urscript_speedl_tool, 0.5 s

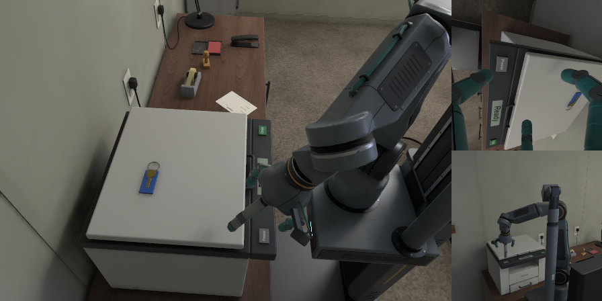R 74 566 327, -36 93 10, -87 -37 34, 107, tips 0 -61 146, 53 31 147, -53 31 147. Camera 960, 2 76 64, 100 -2 0

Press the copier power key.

speedl(in_tool([-0.005, 0.011, 0.089, 0.00, 0.00, 0.00]), a=5)
rq_move(63)
set_thumb([0.000, 0.000, 0.000])
set_index([0.000, 0.000, 0.000])
set_middle([0.000, 0.000, 0.000])
